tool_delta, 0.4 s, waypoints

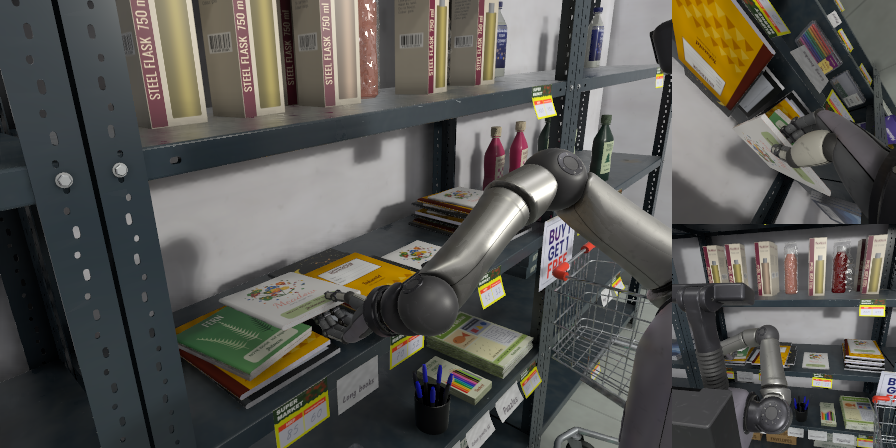R -26 336 640, -67 -19 72, -13 98 14, 4, tips 13 39 103, 18 55 104, 4 56 105, -11 55 101. Base. Camera 459, -2 32 95, 100 5 0

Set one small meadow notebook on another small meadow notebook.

R672503520500499500496t502516492i499491497m500494498r500498500 B500500500
